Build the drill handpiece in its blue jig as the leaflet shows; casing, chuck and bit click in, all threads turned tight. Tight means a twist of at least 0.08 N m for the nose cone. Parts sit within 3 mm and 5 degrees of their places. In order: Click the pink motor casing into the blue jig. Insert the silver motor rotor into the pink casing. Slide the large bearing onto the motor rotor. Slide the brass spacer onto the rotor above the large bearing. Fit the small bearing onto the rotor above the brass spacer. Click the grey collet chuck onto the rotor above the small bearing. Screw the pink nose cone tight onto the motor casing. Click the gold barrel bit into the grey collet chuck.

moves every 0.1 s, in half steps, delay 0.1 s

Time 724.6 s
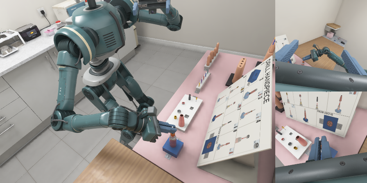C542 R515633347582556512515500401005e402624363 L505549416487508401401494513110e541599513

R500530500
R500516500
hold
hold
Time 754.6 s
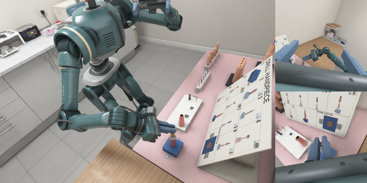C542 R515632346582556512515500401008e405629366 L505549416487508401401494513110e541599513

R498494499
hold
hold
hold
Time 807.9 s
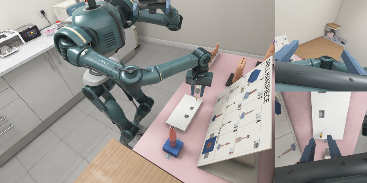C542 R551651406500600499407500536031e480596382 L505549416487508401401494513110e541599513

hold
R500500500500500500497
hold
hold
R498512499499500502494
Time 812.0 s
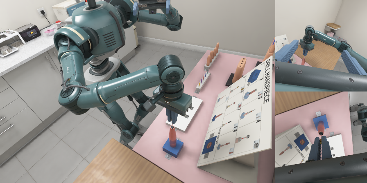C542 R513619346499600499422500563005e440581347 L505549416487508401401494513110e541599513

R500500500
hold
hold
R499502497498500499500
R497504497
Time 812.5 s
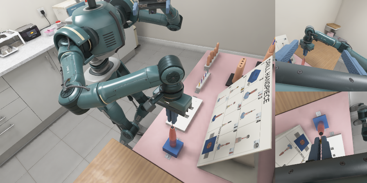C542 R513619346499600499423500563005e440581347 L505549416487508401401494513110e541599513

hold
R500506500
R500510500
R500512500
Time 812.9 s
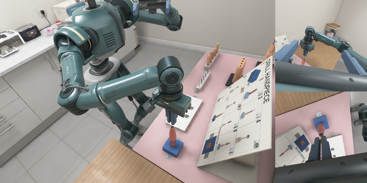C542 R513620345499600498423501563005e439582347 L505549416487508401401494513110e541599513

R500508500
hold
hold
hold
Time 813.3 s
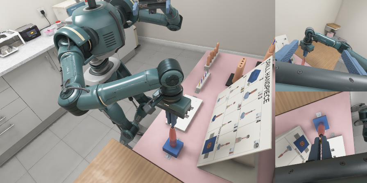C542 R513622346499600498423501563005e439582347 L505549416487508401401494513110e541599513

R500510500
R500522500
R500526500
R500522500
R499524497500500500500
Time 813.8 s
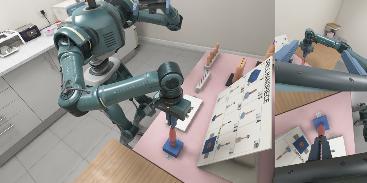C542 R513624346500600498423501563005e439583347 L505549416487508401401494513110e541599513

R499522497
R499514497
R500506500
R500498500
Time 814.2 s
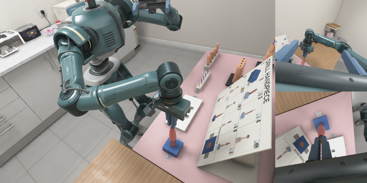C542 R513624346500600498423502563005e438583347 L504549416487508401401494513110e541599513

R500492500
R500490500
hold
hold
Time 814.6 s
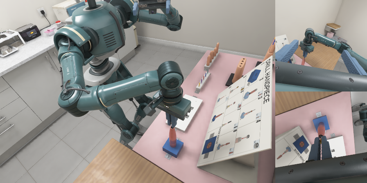C542 R513623346500600498423501563005e439583347 L505549416487508401401494513110e541599513

hold
R500502500
R500506500
hold
R500502500500500500516
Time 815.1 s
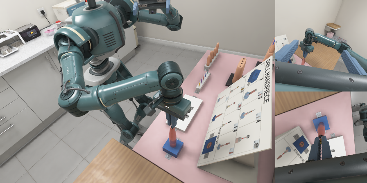C542 R513624346500600498423501563005e439583347 L505549416487508401401494513110e541599513

hold
hold
hold
R500496500500500500503
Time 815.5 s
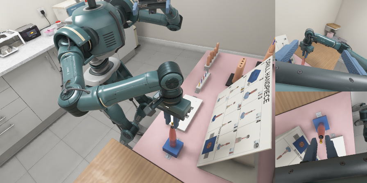C542 R513624346500600498423501563021e439583347 L505549416487508401401494513110e541599513

R500482500
R497464501500500500511
R485442511
R470430523500500500513e478456490
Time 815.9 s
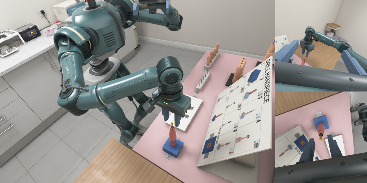C542 R513619346500600498423501563035e439582347 L505549416487508401401494513110e541599513

R453438538e457448484
R442456544500500500506e451466488
R449474538e462482492
R467484526e470486495
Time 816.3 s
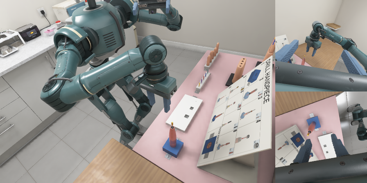C542 R502607354500600498423502563050e431573344 L505549416487508401401494513110e541599513

R484492513
hold
hold
hold
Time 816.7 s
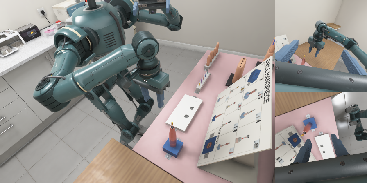C542 R499605356500600498423501563050e427571344 L505549416487508401401494513110e541599513

hold
hold
hold
hold
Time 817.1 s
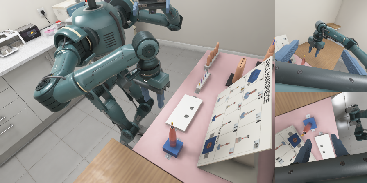C542 R499605356500600498423501563050e427572344 L505549416487508401401494513110e541599512

hold
hold
hold
hold
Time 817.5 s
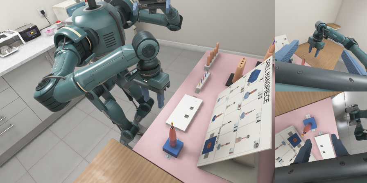C542 R499605356500600498423501563050e428572344 L505549416487508401401494513110e541599512

done
